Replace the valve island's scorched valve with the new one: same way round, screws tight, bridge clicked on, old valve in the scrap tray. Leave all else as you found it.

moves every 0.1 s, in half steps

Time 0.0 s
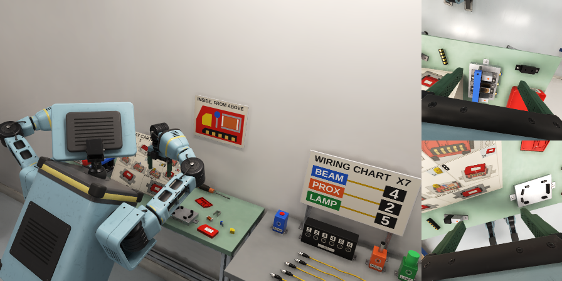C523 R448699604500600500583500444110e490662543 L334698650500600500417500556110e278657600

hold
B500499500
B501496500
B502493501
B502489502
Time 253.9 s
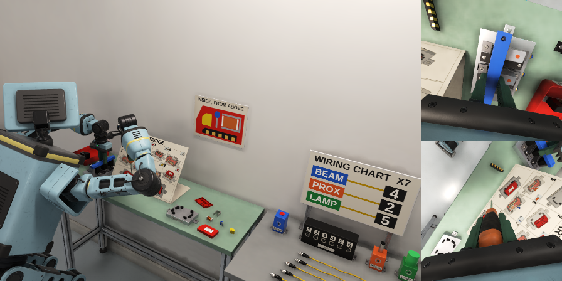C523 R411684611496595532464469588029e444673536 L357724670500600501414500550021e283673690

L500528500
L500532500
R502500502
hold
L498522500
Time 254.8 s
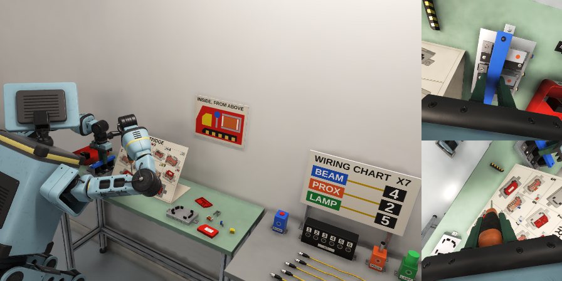C523 R411684611496595532464469588029e444673536 L357725670501600502414500550021e282673690

hold
hold
R483498513502496504500 L500496500500500500523
R466498532502494508500 L500492500
R443498555503488514500 L500476500
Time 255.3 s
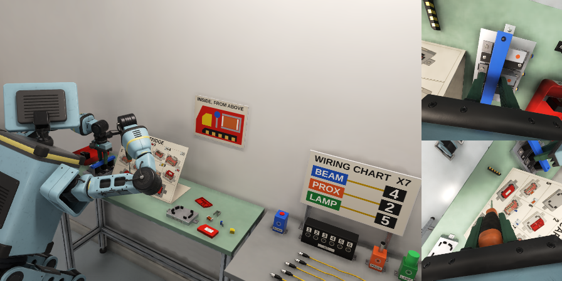C523 R408684614493594533463467587029e444672539 L357724670501600502414500550036e282672690

R424496572505484518500 L498460502496498500500
R413496581505482522500e497478578 L492442506486482493500
R407496587507482524500e491478584 L483428509475464484500
R405494587509482523500 L475432513463448480500
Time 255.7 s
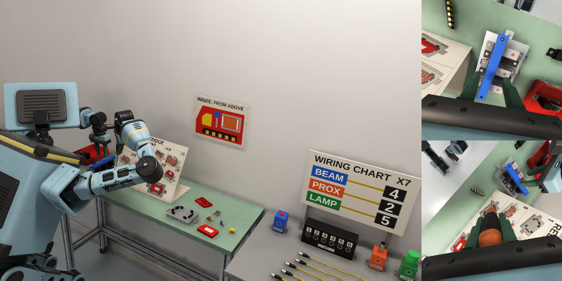C523 R390683631474591534458458581029e444667556 L356712671507599493408509538044e277669691

R403494586509482523500 L471438514453440479510
R405494587509482523500 L471442514447440483500e419518517
R407494589511482525500 L471442514443440489500e419516511
R413492583511482523500 L469440516438444492500
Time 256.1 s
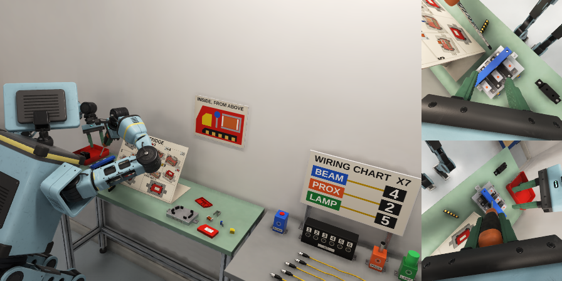C523 R369682650455582534456446572029e439667577 L349699674529589465404526487054e259672695

R422492573509484521500 L469438516436448496500
R439494556507490514500 L469438518432452500500
R462498536505494510500 L469438516430454504500
R483498517 L471438514428460506500
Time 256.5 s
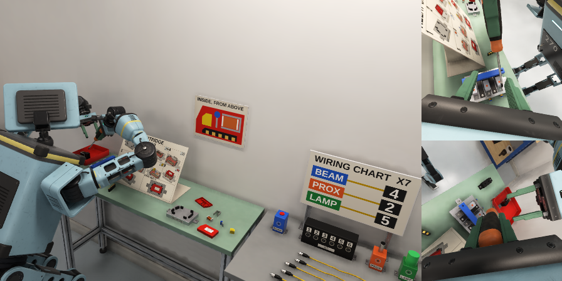C523 R356681662443575533456438565029e434669590 L342685678548564440418508443054e245678696

L478444507429466508500
L503472482447478507500e486540501
L529502456470490504500e514548507
L537518452486496503500
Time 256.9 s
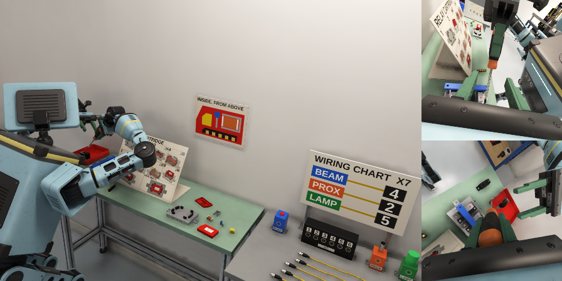C523 R355681663442575533457437565029e433669591 L343679673557540428430478432054e243688696

L528516466
L513508481
hold
hold
